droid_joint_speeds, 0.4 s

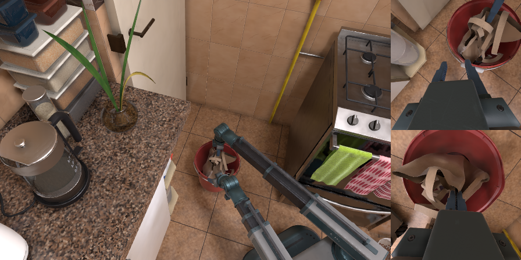R joints -16 201 194 0 -90 -47, 815 43 319, -1 0 -100, 89 -45 -1, 2. L joints -1 42 42 0 -55 -1, 671 161 362, 57 -1 -82, -2 -100 0, 40. Torso joints 69. Camera 143 570 1717, 52 -28 -81, -46 -89 2

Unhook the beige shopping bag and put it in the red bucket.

[0.04, 0.017, 0.017, 0.00, 0.00, -0.04, 1.00, 0.00, 0.000, 0.000, 0.00, 0.00, 0.00, 0.50, 0.000]
